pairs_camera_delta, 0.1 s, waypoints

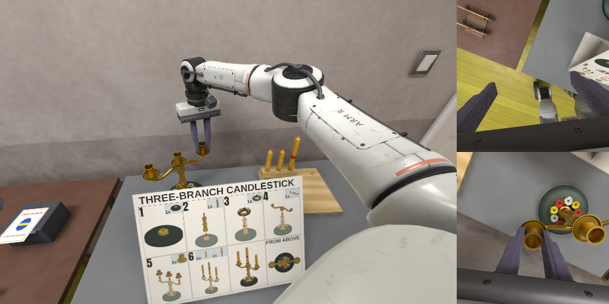R -92 -19 675, 0 80 60, -90 26 -35, 29. L -380 95 227, 0 80 60, 79 -37 49, 128. Base. Head -38 37. Camera 595, 0 -80 -60

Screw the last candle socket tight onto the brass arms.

R: position x=+1 y=+0 z=+0 rotation rx=+0.0 ry=+21.6 rz=+16.2 grip=-28 | L: position x=+0 y=+0 z=+0 | base forward=-1 left=+0 turn_left=+0.0 | head pan=+0.1 tilt=+0.0
